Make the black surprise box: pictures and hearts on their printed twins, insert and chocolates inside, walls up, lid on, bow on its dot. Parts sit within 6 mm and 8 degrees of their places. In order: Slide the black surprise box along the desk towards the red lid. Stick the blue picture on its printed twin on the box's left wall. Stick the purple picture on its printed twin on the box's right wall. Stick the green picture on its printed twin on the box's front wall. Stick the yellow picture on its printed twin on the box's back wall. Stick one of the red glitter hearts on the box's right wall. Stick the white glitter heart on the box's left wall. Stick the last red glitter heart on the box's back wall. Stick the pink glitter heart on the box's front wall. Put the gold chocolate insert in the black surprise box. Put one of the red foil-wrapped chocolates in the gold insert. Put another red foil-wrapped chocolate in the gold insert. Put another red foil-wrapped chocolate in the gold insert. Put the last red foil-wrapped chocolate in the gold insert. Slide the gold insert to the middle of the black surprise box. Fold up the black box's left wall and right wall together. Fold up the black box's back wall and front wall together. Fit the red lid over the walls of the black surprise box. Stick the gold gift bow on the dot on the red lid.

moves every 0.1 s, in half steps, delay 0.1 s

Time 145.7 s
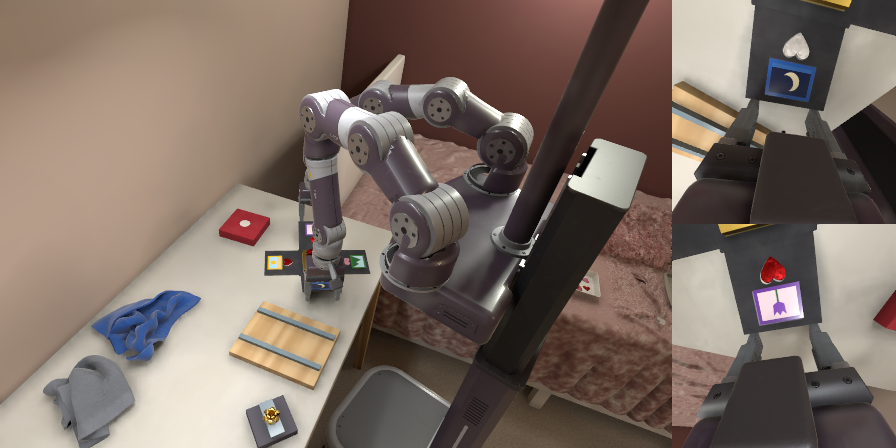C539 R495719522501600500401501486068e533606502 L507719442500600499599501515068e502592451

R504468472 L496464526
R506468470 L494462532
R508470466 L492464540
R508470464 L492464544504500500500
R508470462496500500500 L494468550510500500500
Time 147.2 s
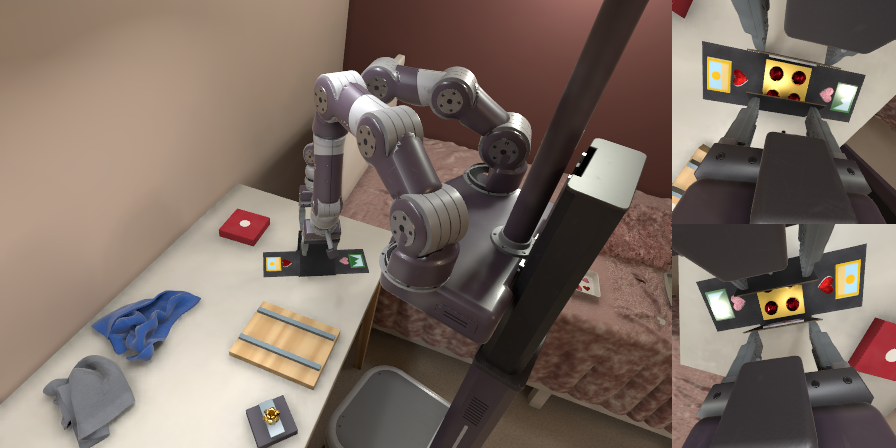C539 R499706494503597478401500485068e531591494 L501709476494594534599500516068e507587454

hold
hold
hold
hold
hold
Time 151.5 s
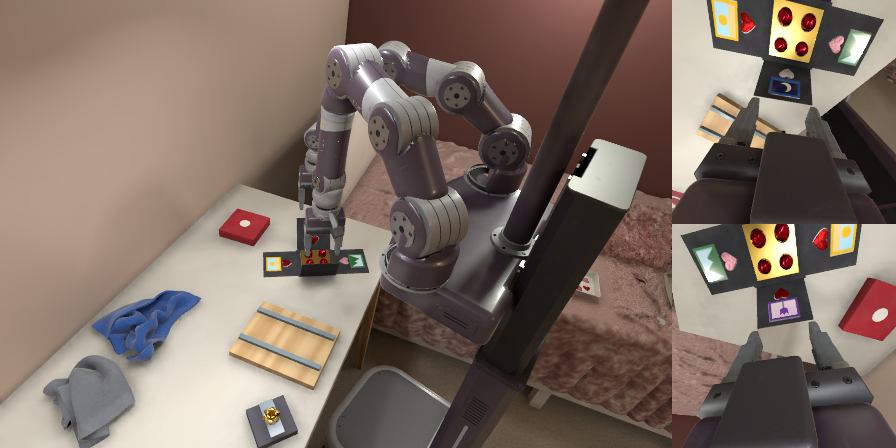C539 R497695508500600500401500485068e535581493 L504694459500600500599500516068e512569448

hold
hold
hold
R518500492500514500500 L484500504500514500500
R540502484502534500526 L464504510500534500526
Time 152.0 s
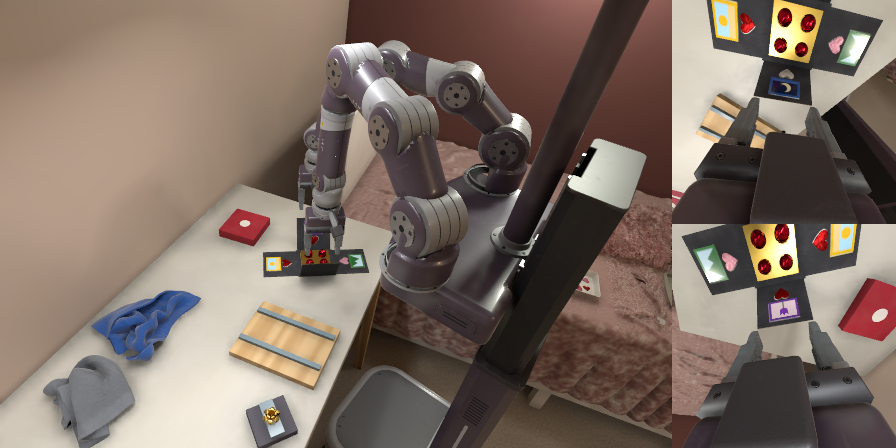C539 R499695507500600500400500492068e535580493 L502695460500600500600500509068e511569447

R570506472502564500500 L434506520500562500500
R594508464500588500500 L412508528500586502500
R610508458500600500500 L396510534500600502500
R614508456500604500500 L392512534500604500500
R616510454500606498500 L390512534500606500500
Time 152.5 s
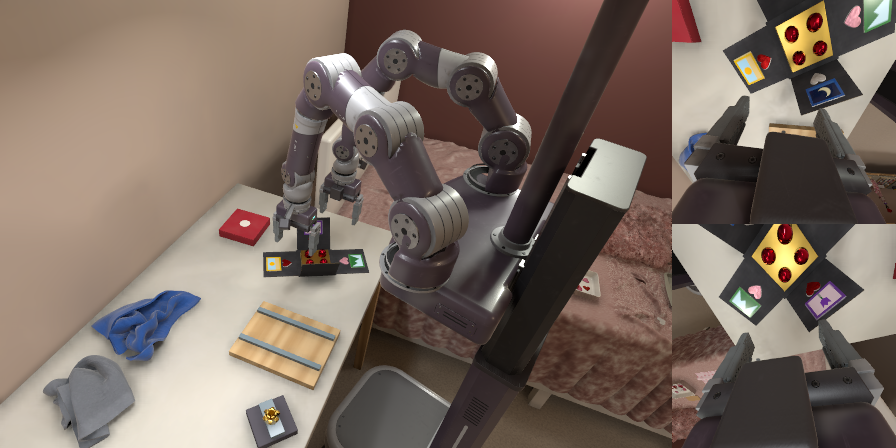C539 R524698497499600500426499567094e541573491 L478698468501600499575499434094e500577446

R614516456500604498500 L392516534502604502500
R602542460500594498500 L400540532502596502500
R586570468500580498500 L414568528502582502500
R554588478498550498500 L446586516500552502500
R524586490500522500500 L476586506500524504500
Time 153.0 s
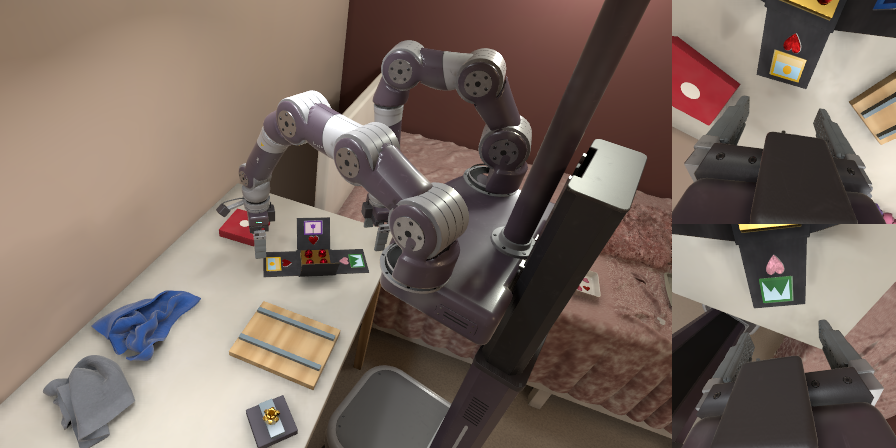C539 R544714489500600500483500599094e541584490 L457712475501600499517499401094e489599445

R508562498 L496564502
R502534500 L502536500
R502512498 L504514498
hold
L502500498502500500500
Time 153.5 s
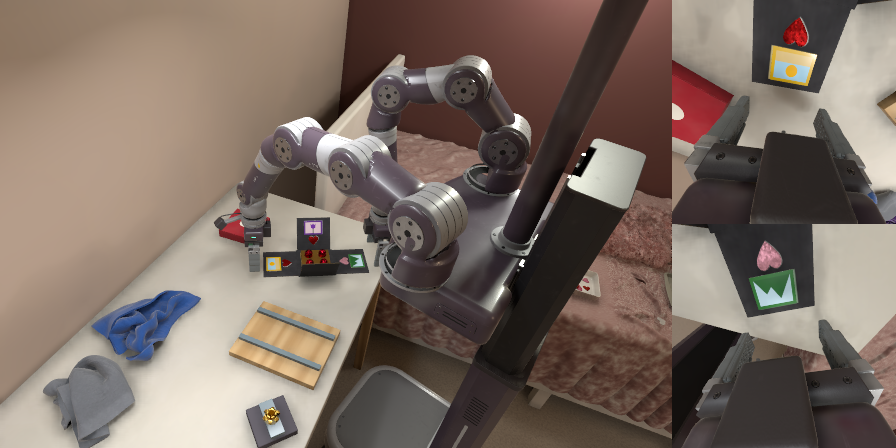C539 R545721489500600500484500599094e539594491 L457720475500600500516500401094e489608446

hold
hold
hold
hold
R500508500498496500474 L502506500500504500474
R498520500498492500500 L504518502498508500500
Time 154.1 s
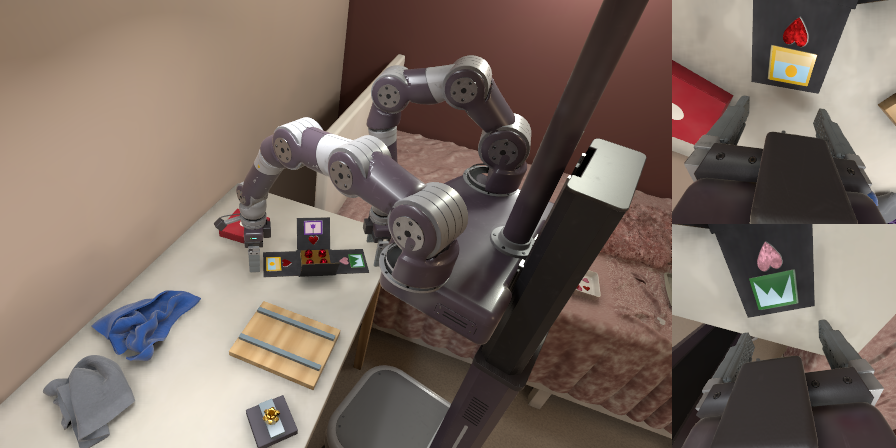C539 R545721489500600500484500599093e539594491 L457720475500600500515500401094e489608446

R498530500498492500500 L504530502498508500500
R498532498500494500500 L502532502500508500500
R498526498500496500500 L502524500
R498514498 L504514498500502500500
R494504498500498500500 L510506500
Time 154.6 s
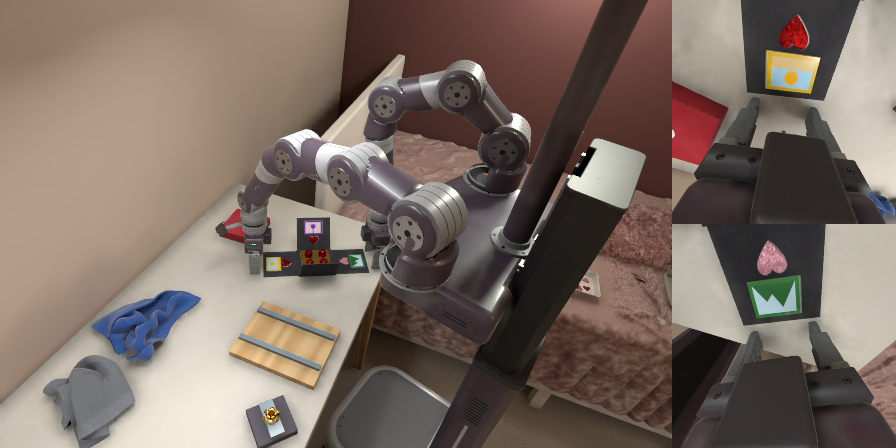C539 R544728489500600499478501598068e538601492 L457727475500600499509499400068e489615446

R490504498 L516502500
R490502498 L516502500498502500500
hold
hold
R492500498502498504500 L508500500504502498500
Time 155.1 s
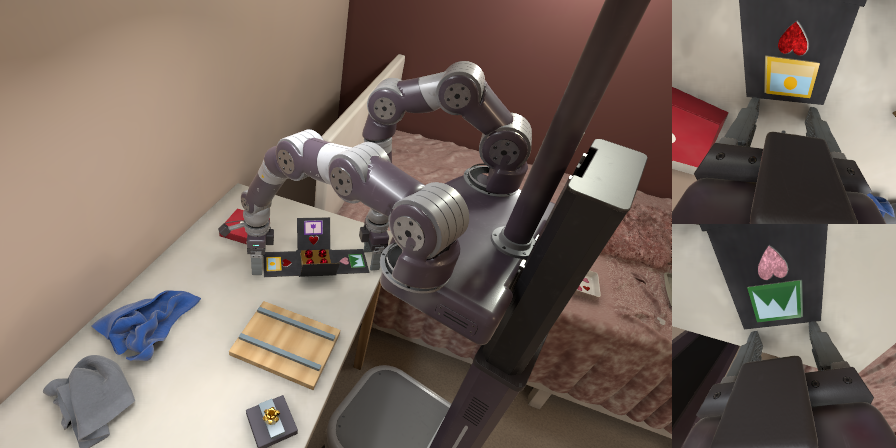C539 R543728489501600500479500598068e537601491 L459727476499600499509499400067e490615447

R494498500506496504500 L508498500508502500500
R494496500510496504500 L508494498510502500500
R494496500510498504500 L508494498512500500500
R492496498508506504500 L510496498508494498500
R492498498504514504500 L512498496502486498500
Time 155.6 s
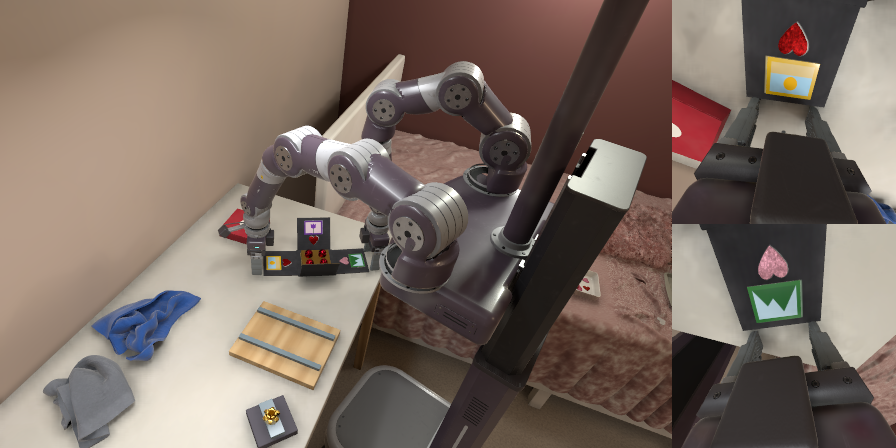C539 R543727489500600506479494598068e536600487 L459726476498600507510507401068e489611445

R492500498502518504500 L508500496500482498500
R496500498500516504500 L504500496500482498500
R494500498492510502500 L504500496492490496500
R492498500486502500500 L506498498486498496500
R490490504490494502500 L510492500488506496500
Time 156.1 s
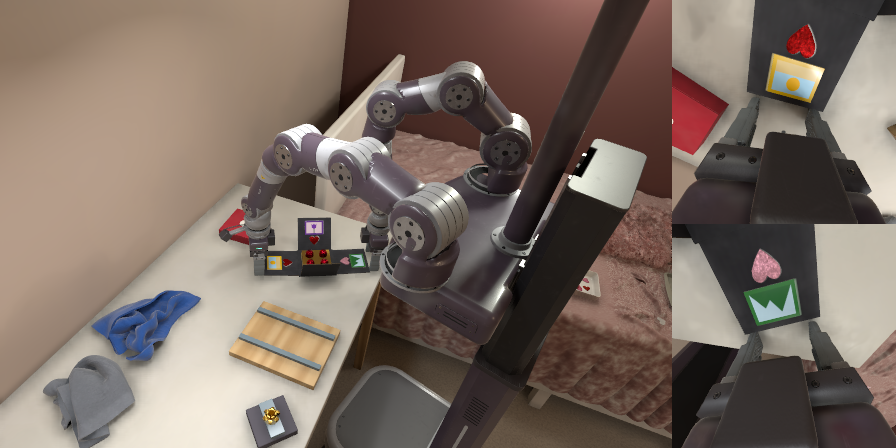C539 R543727488501600503490497599068e537600489 L459726475499600504521504402068e489612446

R488484506496488502500 L514486498494508498500
R488484512498484502500 L514484488498500498500
R486486524500482504500 L514488476500486498500
R482490536500474504500 L518492464500472498500
R478490544500468504500 L522492456500466498500
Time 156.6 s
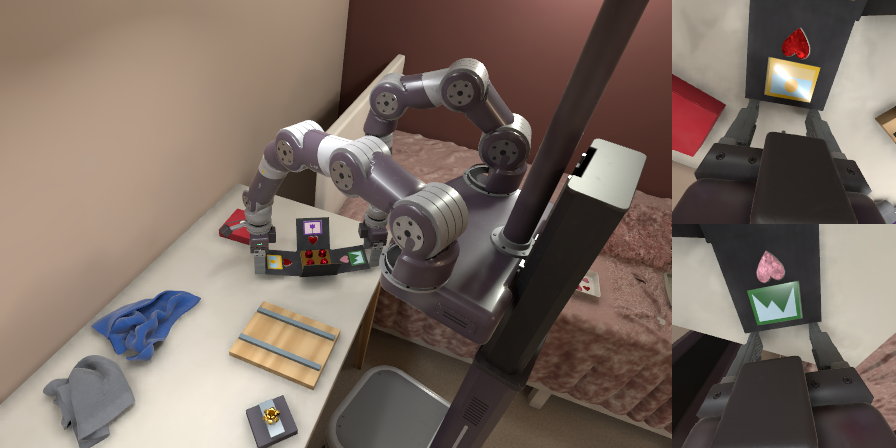C539 R542724492501600500477501597068e539597494 L460723472499600500523501403068e489607446

R474490548500464504500 L528492452500464498500
R470490546502464504500 L530492452498464498500
R466490544502464504500 L534492454498464496500
R464490542502464504500 L538494456498462496500
R462492540502462504500 L540494460500462496500
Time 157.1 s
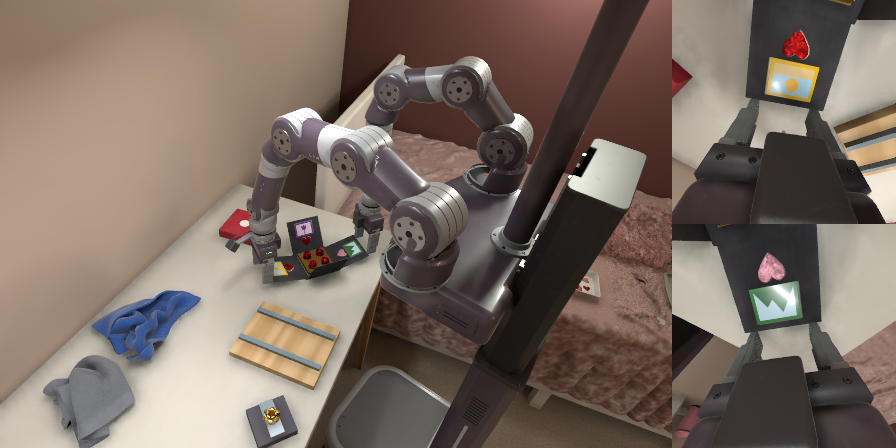C539 R537722503501600499449501586068e542595501 L465721461498600501552502415068e488600442

R460492538502462504500 L542494464500464496500
R458492534500464504500 L544494466498464496500
R458492528500464504500 L546494468498464496500
R462494520500470504500 L542494476498470496500
R468492512500476504500 L536492484500476496500
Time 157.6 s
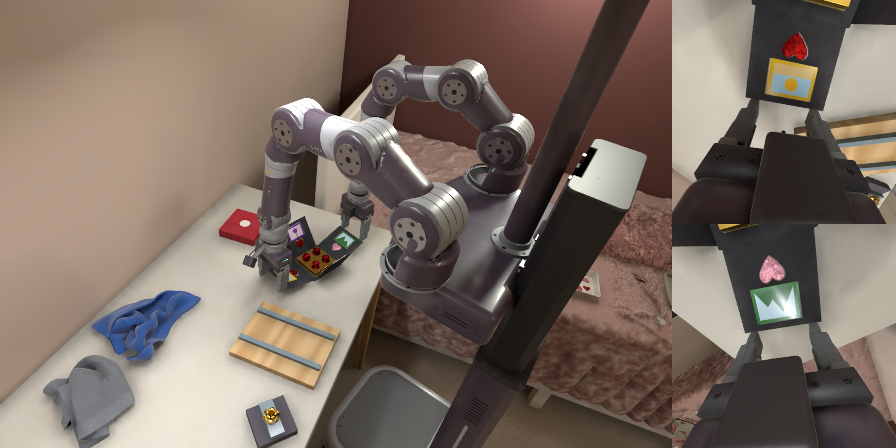C539 R527720514501600500423501564068e540594505 L475719451498600500577502437068e489594440

R476482498500486504500 L526484498500486496500
R482472486 L520474512
R482466476 L520466522
R480466472 L522466526
R476466466 L524466530
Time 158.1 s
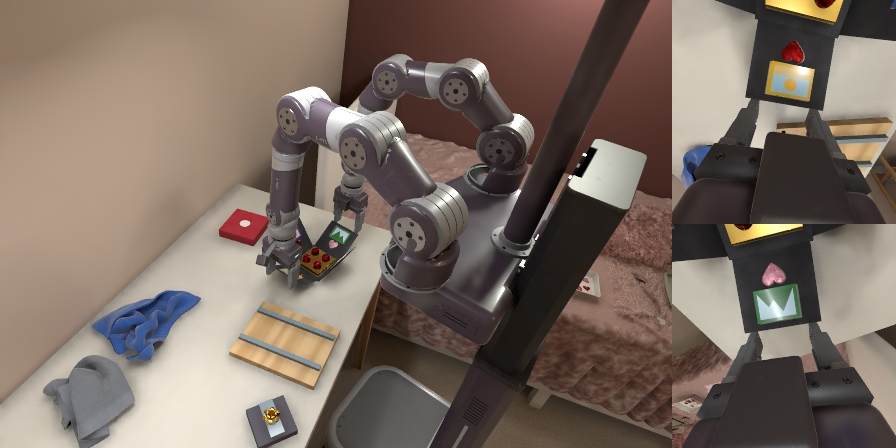C539 R523713512500600501419500559068e540588501 L480713452499600500581500441068e493587442

R474466462 L526466534
R472468460492500504500 L530468538506500496500
R472474456488500508500 L534474540510500492500
R468480454486500512500 L534480544514500490500e514488506
R466486454486500512500 L532486546516500490500
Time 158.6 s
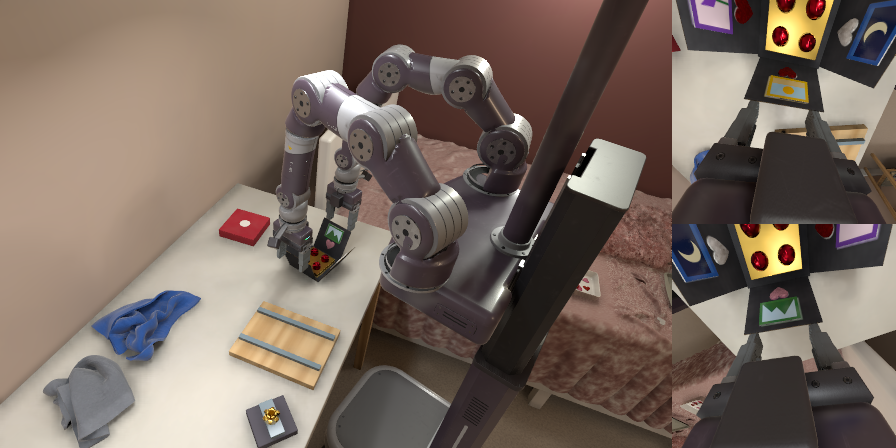C539 R516706502497600495419500559068e539583495 L487705462503600505581500441068e499581445

R466496454484498512500 L532496544516500488500
R468502456482500512500 L530502542516500488500
R476506464484500512500 L528508534516500488500
R484506476486500510500 L520508522512500490500
R504502502496500504500 L498500496504500496500
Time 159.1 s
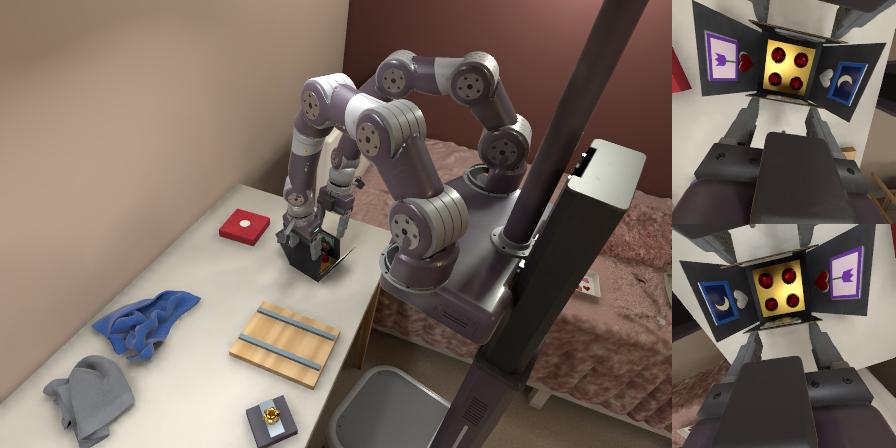C539 R508706492487598482419500559068e541586492 L494706473513598518581500441068e502585444

R522494528504500496500 L480494470496500504500
R534492542512500490500 L470492454488500510500
R536494546518500488500 L468494452484498512500
R536496546520500486500 L468496454480500514500
R536496546520500484500 L468496454480500514500
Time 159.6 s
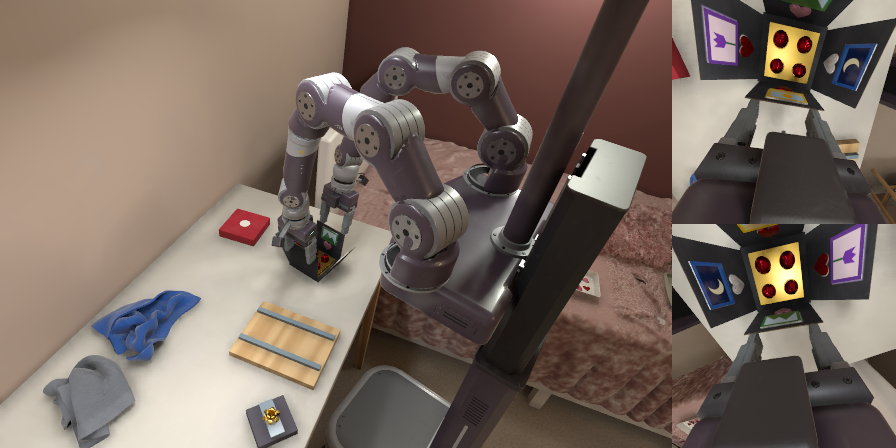C539 R514706500492599490419500559068e541583496 L488705464508599511581500442068e498581443

R536480544516500488500 L470478456484500512500
R534452542512500492500 L472452456490500508500
R526444532 L480444466
R518460518 L488460476
R510480508 L494480488498500502500
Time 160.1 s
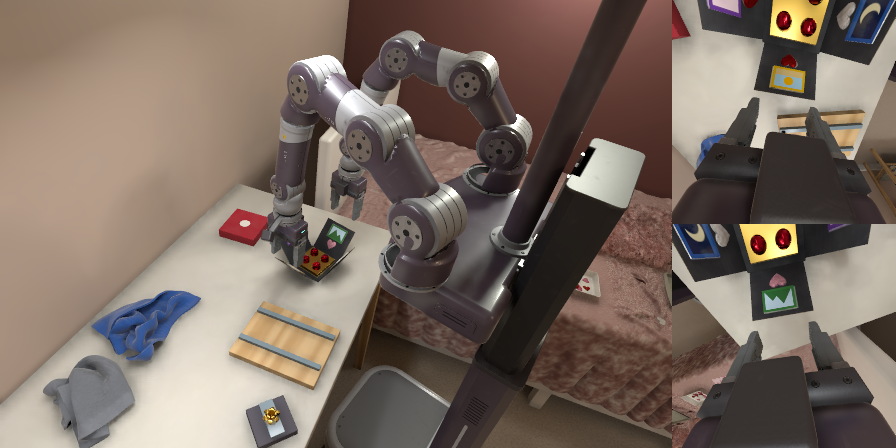C539 R521697510499600499419500559068e544574499 L481696454500600501581500441068e496572440

L496492498
hold
hold
hold
hold
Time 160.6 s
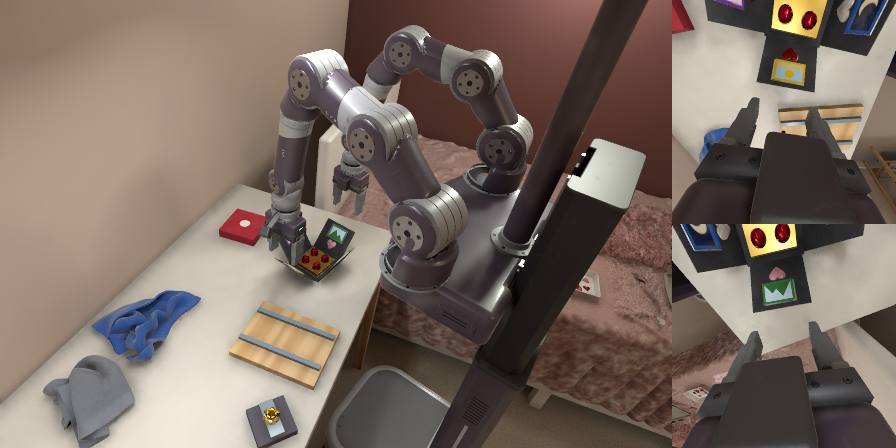C539 R522696511500600499419500559068e544573499 L480695454500600500581500441068e496571439

hold
R494490506 L502494518500498500500
R486480518500496500500 L504490544500496500500
R470472540500492500500 L508488582500492500500
R454468560500488500500 L510488614500490500500
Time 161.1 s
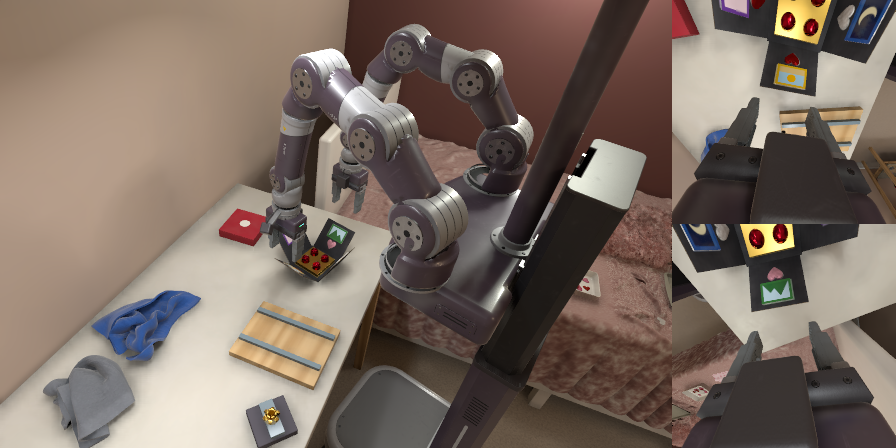C539 R520693513500600500418500557068e545572500 L481694460500600500582500443068e500572443

R444468574500486500500 L510488634500488500500
R442468576500486502500 L508488636502488500500
R450474562502488502500 L508488622502488500500
R464478542502492500500 L508490602502490500500
R478486524502494500500 L506492568502494500500
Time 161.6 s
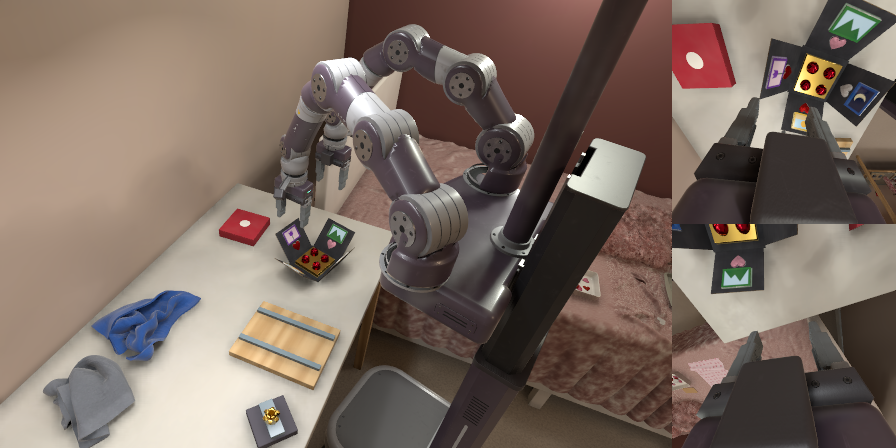C539 R506686531500600500412500548068e544575506 L483691492500600499588500452068e508582456

R488490514 L504494538
L502496516502498500500
R498498500
R500498498
hold
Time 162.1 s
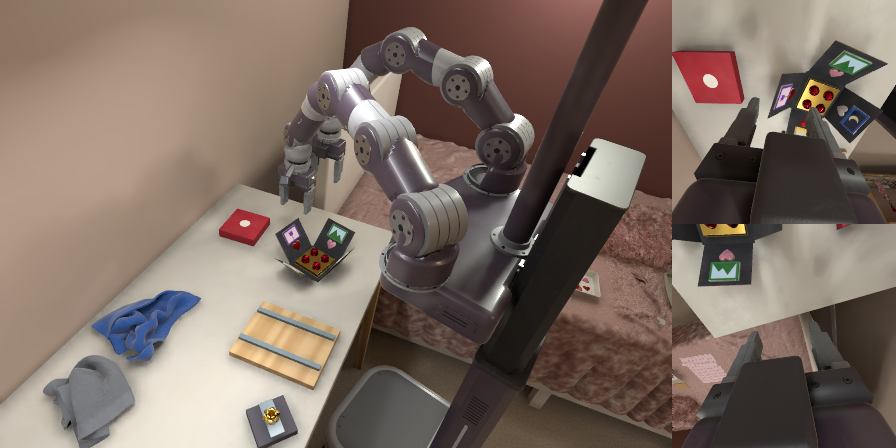C539 R504685534500600500411500546068e543576507 L483690500500600500589500454068e509584457

hold
hold
R500498496 L500498496
hold
hold
L500498498
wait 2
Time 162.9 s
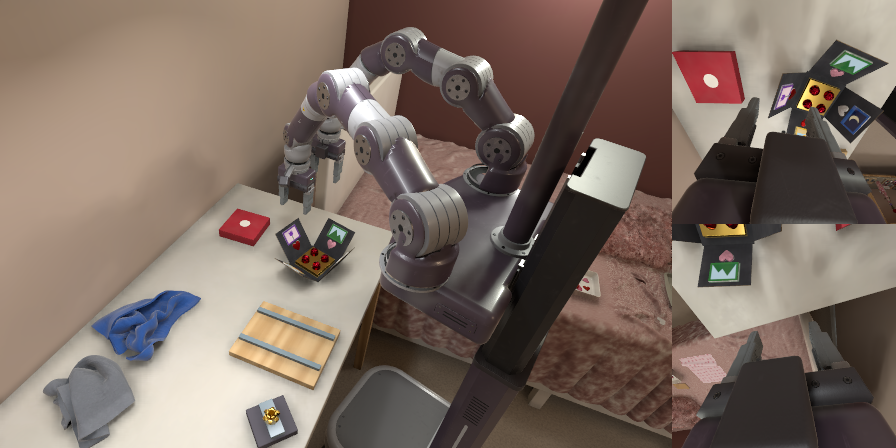C539 R504685534500600500411500546068e543576506 L483690500500600500589500454068e508584457

B503501503
B513502510
B527505520
B540508530
B549510537
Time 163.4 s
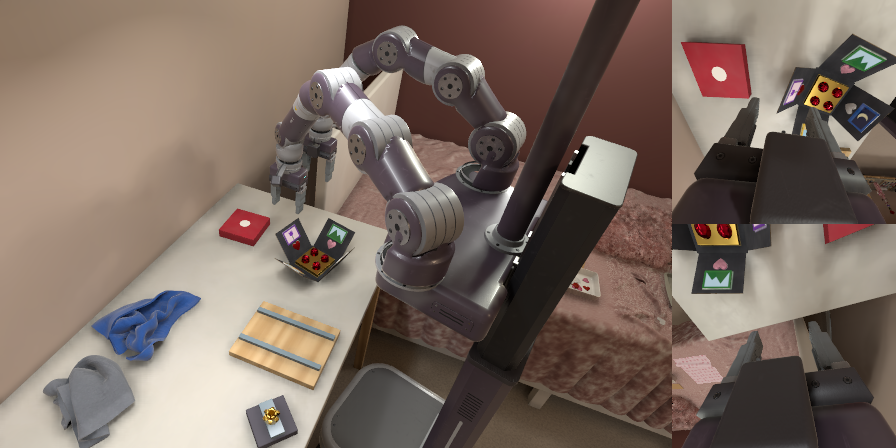C539 R490684533499600500409499542068e530577508 L471690498499600500591501459068e498585457

B552511539
B549511537
B542509532
B531506524
B517503513
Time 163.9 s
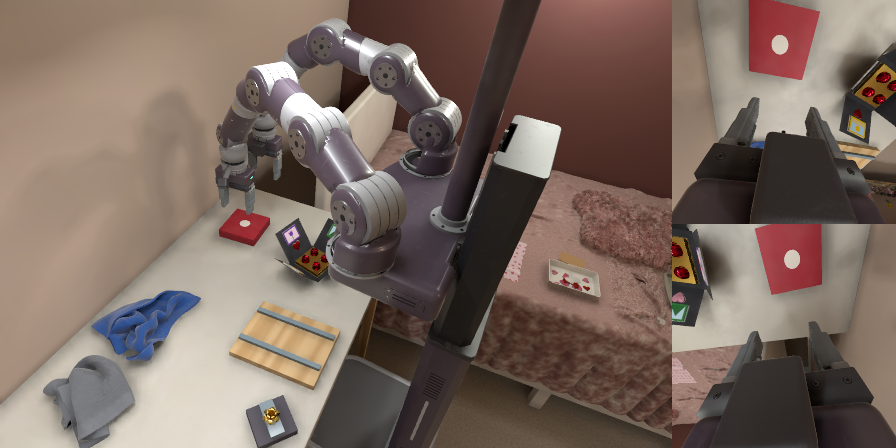C539 R453685530500600500405500530068e498576510 L439691493500600500595500470068e472584455

hold
hold
hold
hold
hold
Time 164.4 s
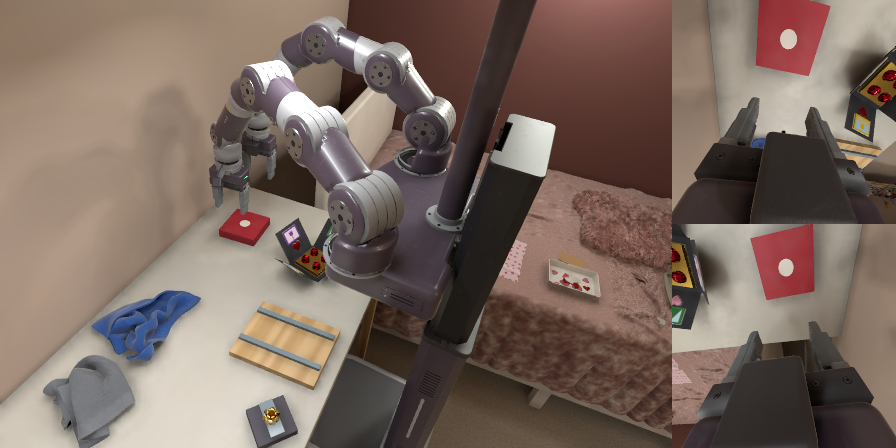C539 R453684529500600500405500530068e496576510 L439690493500600500596500471068e471584455

hold
hold
hold
hold
hold
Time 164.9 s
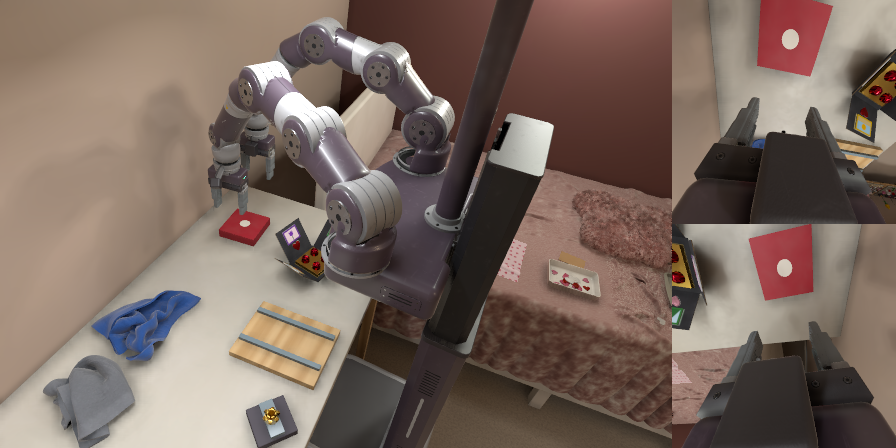C539 R452685529500600500405500530068e496576510 L438690493500600500596500471068e471584455

R498518500 L500516500
R496544502500500500526 L498536500500500500526
R492582506 L498568502
R488608508 L496590504
R488612508 L498590502
